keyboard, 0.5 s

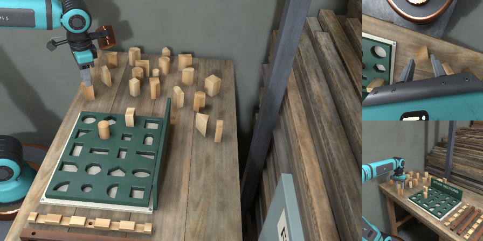R -286 709 990, 0 100 0, -43 0 90, 42. Camera 791, 3 67 75, 100 -4 0

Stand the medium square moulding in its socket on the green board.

> f29 e1
